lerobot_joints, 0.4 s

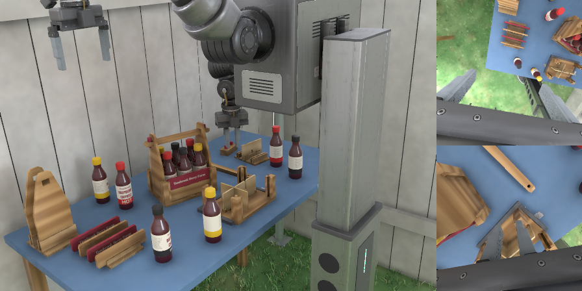R joints 83 11 -116 116 -67 -18 49, 372 -97 173, 0 1 -100, -59 -81 -1, 24. L joints -3 134 16 122 -71 42 137, 357 450 573, 0 0 -100, 0 -100 0, 110. Torso joints 920. Base. Camera -541 1003 741, 62 -69 -37, -76 -65 -5
{"right_j1.pos": 83.5, "right_j2.pos": 10.6, "right_j3.pos": -116.4, "right_j4.pos": 116.3, "right_j5.pos": -67.1, "right_j6.pos": -17.8, "right_j7.pos": 49.3, "right_grip.pos": 22, "left_j1.pos": -3.2, "left_j2.pos": 134.4, "left_j3.pos": 15.9, "left_j4.pos": 121.6, "left_j5.pos": -70.6, "left_j6.pos": 42.1, "left_j7.pos": 136.9, "left_grip.pos": 100, "t1.pos": 920.5, "forward.pos": 0.0, "left.pos": 0.0, "turn_left.pos": 0.0}

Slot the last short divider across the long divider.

{"right_j1.pos": 86.2, "right_j2.pos": 28.8, "right_j3.pos": -114.8, "right_j4.pos": 116.1, "right_j5.pos": -66.9, "right_j6.pos": -14.3, "right_j7.pos": 60.3, "right_grip.pos": 22, "left_j1.pos": -3.2, "left_j2.pos": 134.5, "left_j3.pos": 16.0, "left_j4.pos": 121.7, "left_j5.pos": -70.6, "left_j6.pos": 42.1, "left_j7.pos": 137.0, "left_grip.pos": 100, "t1.pos": 920.5, "forward.pos": 0.0, "left.pos": 0.0, "turn_left.pos": 0.0}
